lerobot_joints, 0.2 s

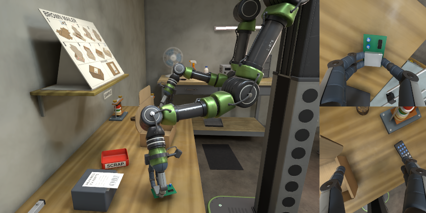R joints 1 -2 107 25 -78 105, 529 -218 136, 25 -24 -94, -39 -91 13, 126, tips 0 -75 146, 12 74 147, -12 74 147. L joints 21 18 67 -40 -88 -86, 510 457 42, -1 -1 -100, -38 92 0, 34, tips 0 26 145, 12 -25 146, -12 -25 146. Torso joints 737. Base. Camera 453 1033 498, 8 -96 -28, -100 -8 -1
{"right_j1.pos": 1.3, "right_j2.pos": -2.2, "right_j3.pos": 107.3, "right_j4.pos": 24.8, "right_j5.pos": -77.8, "right_j6.pos": 104.8, "right_grip.pos": 100, "right_thumb_x.pos": 0.0, "right_thumb_y.pos": -74.6, "right_thumb_z.pos": 145.5, "right_index_x.pos": 11.5, "right_index_y.pos": 73.7, "right_index_z.pos": 146.7, "right_middle_x.pos": -11.5, "right_middle_y.pos": 74.0, "right_middle_z.pos": 146.8, "left_j1.pos": 20.6, "left_j2.pos": 17.9, "left_j3.pos": 67.0, "left_j4.pos": -39.7, "left_j5.pos": -87.9, "left_j6.pos": -85.8, "left_grip.pos": 27, "left_thumb_x.pos": 0.0, "left_thumb_y.pos": 26.0, "left_thumb_z.pos": 144.5, "left_index_x.pos": 11.5, "left_index_y.pos": -24.9, "left_index_z.pos": 146.0, "left_middle_x.pos": -11.5, "left_middle_y.pos": -24.8, "left_middle_z.pos": 146.1, "t1.pos": 737.2, "forward.pos": 0.0, "left.pos": 0.0, "turn_left.pos": 0.0}

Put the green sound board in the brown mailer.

{"right_j1.pos": 1.4, "right_j2.pos": -2.2, "right_j3.pos": 107.2, "right_j4.pos": 24.9, "right_j5.pos": -77.8, "right_j6.pos": 104.8, "right_grip.pos": 100, "right_thumb_x.pos": 0.0, "right_thumb_y.pos": -74.9, "right_thumb_z.pos": 145.4, "right_index_x.pos": 11.5, "right_index_y.pos": 73.6, "right_index_z.pos": 146.7, "right_middle_x.pos": -11.5, "right_middle_y.pos": 74.3, "right_middle_z.pos": 147.0, "left_j1.pos": 12.2, "left_j2.pos": 17.9, "left_j3.pos": 72.9, "left_j4.pos": -40.1, "left_j5.pos": -95.4, "left_j6.pos": -86.3, "left_grip.pos": 15, "left_thumb_x.pos": 0.0, "left_thumb_y.pos": 12.5, "left_thumb_z.pos": 140.6, "left_index_x.pos": 11.5, "left_index_y.pos": -14.1, "left_index_z.pos": 143.3, "left_middle_x.pos": -11.5, "left_middle_y.pos": -14.7, "left_middle_z.pos": 143.7, "t1.pos": 737.2, "forward.pos": -0.1, "left.pos": -0.2, "turn_left.pos": 0.0}
